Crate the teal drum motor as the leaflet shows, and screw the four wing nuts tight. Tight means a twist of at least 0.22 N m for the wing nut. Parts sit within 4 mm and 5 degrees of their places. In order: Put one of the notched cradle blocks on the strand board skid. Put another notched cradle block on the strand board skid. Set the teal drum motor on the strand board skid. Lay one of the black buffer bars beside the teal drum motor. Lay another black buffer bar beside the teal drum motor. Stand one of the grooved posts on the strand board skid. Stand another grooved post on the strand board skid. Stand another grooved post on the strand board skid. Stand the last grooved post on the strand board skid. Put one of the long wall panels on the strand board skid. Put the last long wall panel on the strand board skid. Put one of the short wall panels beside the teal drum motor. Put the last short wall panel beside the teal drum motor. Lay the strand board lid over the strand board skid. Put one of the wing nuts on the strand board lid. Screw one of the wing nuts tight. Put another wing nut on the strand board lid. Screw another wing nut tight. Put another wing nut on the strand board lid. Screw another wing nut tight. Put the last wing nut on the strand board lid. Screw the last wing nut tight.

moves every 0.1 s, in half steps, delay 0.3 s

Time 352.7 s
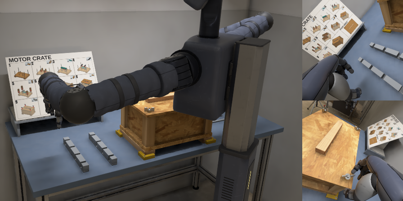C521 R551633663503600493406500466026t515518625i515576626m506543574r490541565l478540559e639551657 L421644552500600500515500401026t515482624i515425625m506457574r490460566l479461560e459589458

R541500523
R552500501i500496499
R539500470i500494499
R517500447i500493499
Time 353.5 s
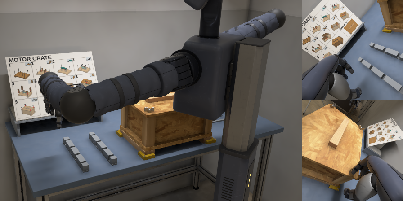C521 R560633659500600501406500467024t515518625i515572625m506543574r490540566l479539560e646547646 L421644552500600500515501401026t515482624i515425625m506457574r490460566l479461560e459589458

R474502549i500505501
R504500556i499505501
R536500540i499503500
R554500515
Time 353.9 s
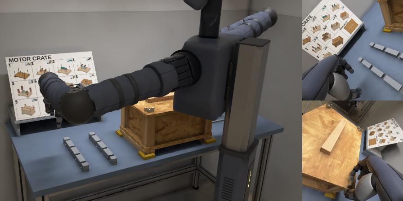C521 R551634663501600500406501466025t515518625i516573625m506543574r490540566l479539560e640548655 L421644553500600500515500401026t515482624i515425625m506457574r490460566l479461560e459589458

R551500482
R534500456i500496500
R504500447i501495500
R476500451i501495500
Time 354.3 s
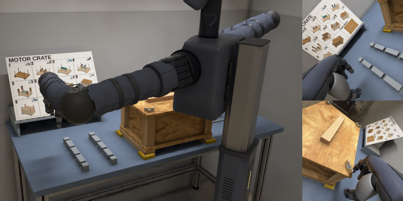C521 R560634667500600501406500467028t515518625i514580626m506543574r490540566l479539560e645548649 L421644553500600500515500401026t515482624i515425625m506457574r490460566l479461560e459589458

R454502473i501498500
R444502504i500501500
R458502535i500503500e471512546
R482502553i500504500
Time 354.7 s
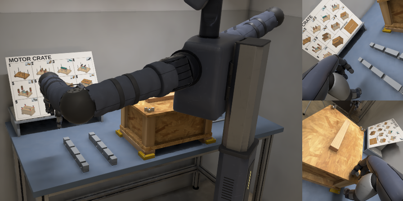C521 R557634658500600501406501467024t515518625i515571625m506543574r490540566l479539560e643546649 L421644552500600501515501401026t515482624i515425625m506457574r490460566l479461560e459589458

R516500551i499504500
R544498534i499502500
R553498504
R550500474
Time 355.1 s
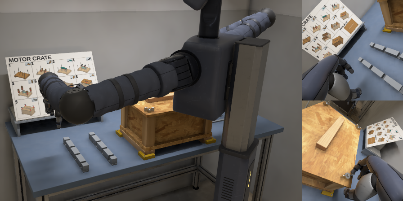C521 R552634666500600500406500466027t515518625i516577625m506543574r490540566l479539560e640549655 L421644553500600500515500401026t515482624i515425625m506457574r490460566l479461560e459589458

R525502453i500496500
R494500444i501495500
R467502456i502496500
R447502482
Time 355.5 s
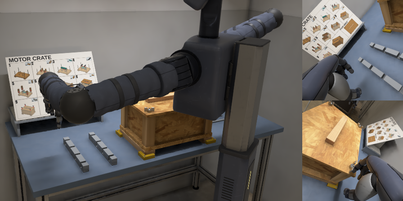C521 R561634663500600501406500467027t515518625i514578625m506543574r490540566l479539560e646547646 L421644553500600500515500401026t515482624i515425625m506457574r490460566l479461560e459589458

R447502515e463506553
R464502543i500503501
R496500553i499504501
R526498550
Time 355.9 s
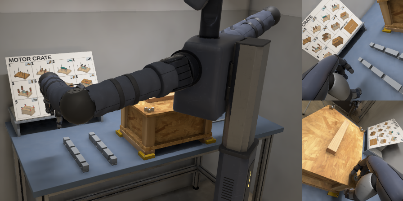C521 R553634659501600500406501466024t515518625i516571625m506543574r490540566l479539560e640546653 L421644552500600501515501401026t515482624i515425625m506457574r490460566l479461560e459589458

R547500523i499501500
R554500494i499498499
R535500467
R510500453i500495499
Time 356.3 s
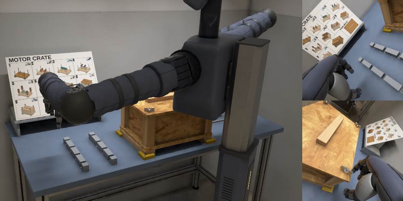C521 R556634668500600500406500466028t515518625i515579626m506543574r490540566l479540560e642548653 L421644553500600500515500401026t515482624i515425625m506457574r490460566l479461560e459589458

R499500464i501496500
Ri501498500
R498502493
Ri501501500
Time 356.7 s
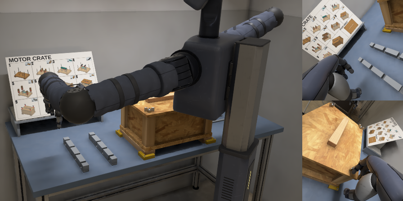C521 R560634661500600501406500467025t515518625i514574625m506543574r490540566l479539560e645545647 L421644553500600500515500401026t515482624i515425625m506457574r490460566l479461560e459589458

hold
Ri501502501
R497502495i500503501
R494502492i500504501
